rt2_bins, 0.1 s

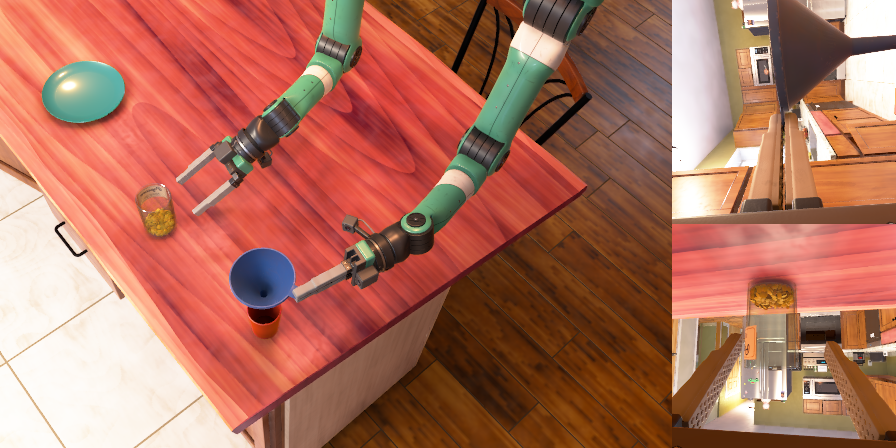R 428 -315 92, 74 -45 -50, 56 83 8, 80. L 570 19 223, 86 -51 0, 0 0 -100, 2. Base. Camera 1049 264 1355, -48 -19 -86, -47 88 6

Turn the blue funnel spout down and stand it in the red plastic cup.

0 128 127 128 125 129 128 0 128 128 128 128 128 128 245 128 128 128
